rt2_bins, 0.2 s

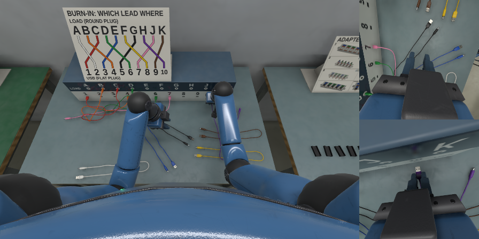R 597 -173 58, 38 0 -93, 0 -100 0, 13. L 425 59 145, 15 -31 -94, -98 9 -18, 26. Base. Head 0 62. Camera 94 0 803, 47 0 -88, 0 -100 0

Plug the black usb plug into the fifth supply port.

0 128 128 128 128 128 128 255 122 95 113 124 135 85 186 128 128 128 128 128
